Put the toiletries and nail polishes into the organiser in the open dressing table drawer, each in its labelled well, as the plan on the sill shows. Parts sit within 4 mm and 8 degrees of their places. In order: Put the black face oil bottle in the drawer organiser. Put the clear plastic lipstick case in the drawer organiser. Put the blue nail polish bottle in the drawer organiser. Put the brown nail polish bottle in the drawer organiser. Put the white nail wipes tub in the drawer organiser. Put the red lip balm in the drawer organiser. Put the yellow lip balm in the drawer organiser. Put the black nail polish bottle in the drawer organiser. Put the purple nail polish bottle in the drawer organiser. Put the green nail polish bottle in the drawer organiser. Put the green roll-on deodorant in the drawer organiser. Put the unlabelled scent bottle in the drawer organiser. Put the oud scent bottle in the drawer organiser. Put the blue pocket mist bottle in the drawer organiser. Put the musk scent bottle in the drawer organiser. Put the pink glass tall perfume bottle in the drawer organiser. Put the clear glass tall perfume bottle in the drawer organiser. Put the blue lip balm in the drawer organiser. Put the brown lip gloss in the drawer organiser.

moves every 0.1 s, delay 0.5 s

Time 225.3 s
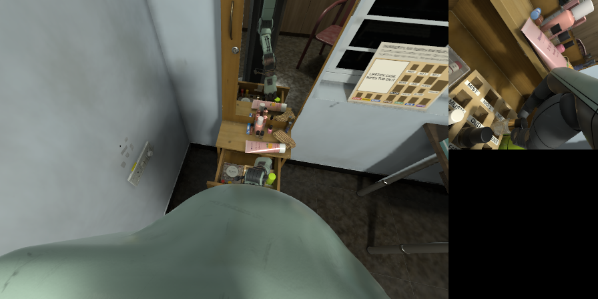C559 R550732348535594496523496597007t520538648i521574650m509554575r486551567e497668240

hold
hold
hold
R500503500
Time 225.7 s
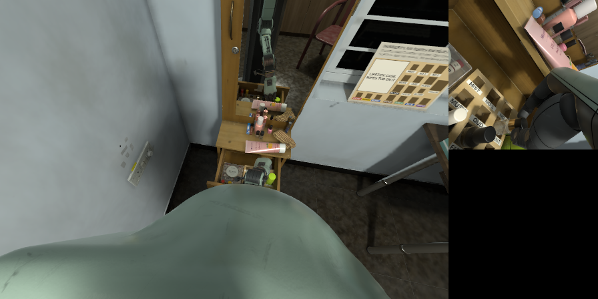C559 R550734348535594496523496597007t520538648i521574650m509554575r486552567e497668240

R500506500
R500507500
R500506500
R500504500
R500502500
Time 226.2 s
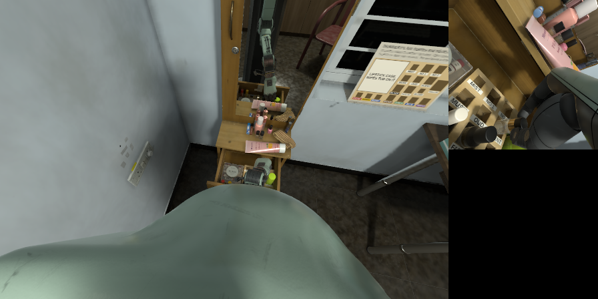C559 R550735348535594496523496597007t521538648i521574650m509554575r486552567e497668240

hold
hold
hold
R500501500
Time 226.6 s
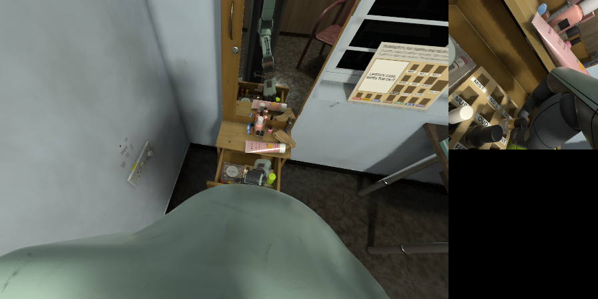C559 R550737348535594496523496597007t521538648i521574650m509554575r486552567e497668241

R500503500t500508498i501491497
Rt500503499i500497499
Rt500499500i500501500
hold
Rt500499500i500501500
Rt500499500
